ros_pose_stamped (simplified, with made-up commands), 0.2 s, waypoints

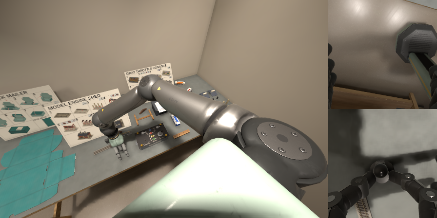R 522 22 23, -2 -1 -100, -99 17 1, 15, tips 0 -17 145, 23 77 146, 0 15 146, -23 77 145. L 317 484 383, 0 0 -100, 0 -100 0, 126, tips 0 76 145, 23 -74 147, 0 -74 147, -23 -74 147. Base. Head -34 49. Camera 119 -41 739, 54 -37 -75, -57 -82 0
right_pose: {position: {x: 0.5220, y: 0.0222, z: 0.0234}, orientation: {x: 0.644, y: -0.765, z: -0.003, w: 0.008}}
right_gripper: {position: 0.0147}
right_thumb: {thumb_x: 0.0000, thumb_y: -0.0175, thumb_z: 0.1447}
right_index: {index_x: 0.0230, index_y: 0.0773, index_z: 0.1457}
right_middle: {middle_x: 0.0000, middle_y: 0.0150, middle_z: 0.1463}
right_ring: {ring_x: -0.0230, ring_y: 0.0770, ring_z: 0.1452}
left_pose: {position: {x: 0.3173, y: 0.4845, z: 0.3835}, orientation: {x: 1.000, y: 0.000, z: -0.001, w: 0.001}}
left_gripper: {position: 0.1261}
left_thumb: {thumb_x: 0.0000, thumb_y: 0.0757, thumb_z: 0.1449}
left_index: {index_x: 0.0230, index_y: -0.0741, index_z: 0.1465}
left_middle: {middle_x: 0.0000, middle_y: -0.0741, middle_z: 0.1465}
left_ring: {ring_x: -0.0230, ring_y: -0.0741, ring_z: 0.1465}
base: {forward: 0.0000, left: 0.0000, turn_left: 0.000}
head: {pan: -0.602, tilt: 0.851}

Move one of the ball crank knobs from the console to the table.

right_pose: {position: {x: 0.5219, y: 0.0218, z: 0.0228}, orientation: {x: 0.644, y: -0.765, z: -0.004, w: 0.009}}
right_gripper: {position: 0.0153}
right_thumb: {thumb_x: 0.0000, thumb_y: -0.0184, thumb_z: 0.1447}
right_index: {index_x: 0.0230, index_y: 0.0772, index_z: 0.1458}
right_middle: {middle_x: 0.0000, middle_y: 0.0159, middle_z: 0.1463}
right_ring: {ring_x: -0.0230, ring_y: 0.0775, ring_z: 0.1457}
left_pose: {position: {x: 0.3171, y: 0.4841, z: 0.3837}, orientation: {x: 1.000, y: 0.000, z: -0.001, w: 0.001}}
base: {forward: -0.0001, left: -0.0002, turn_left: 0.000}
